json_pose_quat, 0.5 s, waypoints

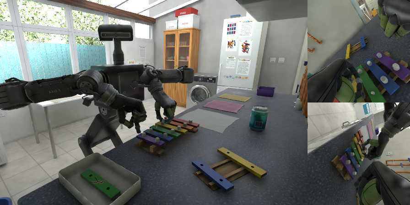R 443 -291 102, 57 -2 -82, 3 100 -1, 0, tips 21 44 81, 17 48 125, 6 44 74, -10 40 66, -22 38 60. L 439 -121 71, 7 -2 -100, -98 18 -8, 4, tips 18 -33 106, 18 -59 108, 6 -45 62, -10 -42 56, -22 -42 51. Base. Camera 813 -671 352, -60 75 -28, 79 62 0
{"right": {"position": [0.443, -0.291, 0.102], "rotation": [0.298, 0.011, 0.955, -0.010], "gripper": 0.000, "thumb": [0.021, 0.044, 0.081], "index": [0.017, 0.048, 0.125], "middle": [0.006, 0.044, 0.074], "ring": [-0.010, 0.040, 0.066], "little": [-0.022, 0.038, 0.060]}, "left": {"position": [0.439, -0.121, 0.071], "rotation": [0.022, -0.641, 0.766, -0.032], "gripper": 0.004, "thumb": [0.018, -0.033, 0.106], "index": [0.018, -0.059, 0.108], "middle": [0.006, -0.045, 0.062], "ring": [-0.010, -0.042, 0.056], "little": [-0.022, -0.042, 0.051]}, "base": [0.000, 0.000, 0.000]}

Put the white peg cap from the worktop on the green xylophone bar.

{"right": {"rotation": [0.301, 0.012, 0.954, -0.009], "thumb": [0.021, 0.045, 0.081], "middle": [0.006, 0.043, 0.074], "little": [-0.023, 0.038, 0.060]}, "left": {"position": [0.406, -0.129, 0.057], "rotation": [0.025, -0.638, 0.769, -0.035], "gripper": 0.001, "thumb": [0.018, -0.037, 0.103], "index": [0.019, -0.052, 0.105], "middle": [0.006, -0.045, 0.063], "ring": [-0.011, -0.042, 0.057], "little": [-0.021, -0.040, 0.052]}}
